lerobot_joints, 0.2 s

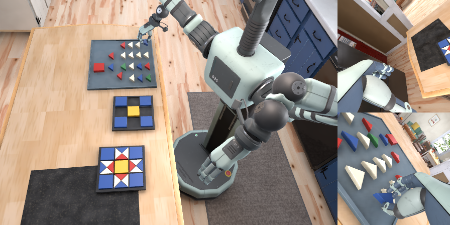R joints 149 61 -100 106 -76 4 -63, 150 -595 58, 1 0 -100, 94 -33 1, 18, tips 13 25 105, 20 55 106, 5 55 105, -8 34 50. L joints 172 45 46 104 73 -26 -39, 474 281 414, 0 1 -100, -100 0 0, 81, tips 13 10 103, 18 -89 104, 3 -89 105, -11 -90 102. Torso joints 827. Base. Camera 760 390 1021, -38 -42 -82, -82 57 8
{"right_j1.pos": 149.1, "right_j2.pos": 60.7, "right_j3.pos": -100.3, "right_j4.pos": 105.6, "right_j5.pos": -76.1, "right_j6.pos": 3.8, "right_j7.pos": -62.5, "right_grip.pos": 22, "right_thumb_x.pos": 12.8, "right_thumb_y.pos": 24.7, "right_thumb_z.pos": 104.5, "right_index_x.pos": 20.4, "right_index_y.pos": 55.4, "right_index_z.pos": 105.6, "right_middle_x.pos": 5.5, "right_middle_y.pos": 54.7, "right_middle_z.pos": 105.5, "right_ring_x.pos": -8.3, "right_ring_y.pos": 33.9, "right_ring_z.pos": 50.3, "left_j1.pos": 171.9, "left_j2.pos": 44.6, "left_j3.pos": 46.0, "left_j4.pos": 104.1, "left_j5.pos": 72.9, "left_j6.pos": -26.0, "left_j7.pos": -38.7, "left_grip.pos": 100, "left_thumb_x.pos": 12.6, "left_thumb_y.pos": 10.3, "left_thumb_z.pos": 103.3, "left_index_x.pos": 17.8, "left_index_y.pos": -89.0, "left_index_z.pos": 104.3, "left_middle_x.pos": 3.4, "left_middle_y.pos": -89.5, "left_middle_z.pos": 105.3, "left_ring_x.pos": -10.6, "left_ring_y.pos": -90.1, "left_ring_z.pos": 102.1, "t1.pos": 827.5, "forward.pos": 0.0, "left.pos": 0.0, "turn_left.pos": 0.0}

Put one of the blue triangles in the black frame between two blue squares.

{"right_j1.pos": 146.4, "right_j2.pos": 57.9, "right_j3.pos": -94.5, "right_j4.pos": 107.4, "right_j5.pos": -76.1, "right_j6.pos": -2.4, "right_j7.pos": -71.6, "right_grip.pos": 4, "right_thumb_x.pos": 13.6, "right_thumb_y.pos": 32.7, "right_thumb_z.pos": 102.0, "right_index_x.pos": 19.4, "right_index_y.pos": 50.6, "right_index_z.pos": 104.5, "right_middle_x.pos": 5.4, "right_middle_y.pos": 50.4, "right_middle_z.pos": 104.2, "right_ring_x.pos": -8.3, "right_ring_y.pos": 33.9, "right_ring_z.pos": 49.5, "left_j1.pos": 171.9, "left_j2.pos": 44.6, "left_j3.pos": 46.1, "left_j4.pos": 104.0, "left_j5.pos": 73.0, "left_j6.pos": -26.0, "left_j7.pos": -38.7, "left_grip.pos": 100, "left_thumb_x.pos": 12.6, "left_thumb_y.pos": 10.3, "left_thumb_z.pos": 103.3, "left_index_x.pos": 17.8, "left_index_y.pos": -89.0, "left_index_z.pos": 104.3, "left_middle_x.pos": 3.4, "left_middle_y.pos": -89.5, "left_middle_z.pos": 105.3, "left_ring_x.pos": -10.6, "left_ring_y.pos": -90.1, "left_ring_z.pos": 102.1, "t1.pos": 827.4, "forward.pos": 0.0, "left.pos": 0.0, "turn_left.pos": 0.0}
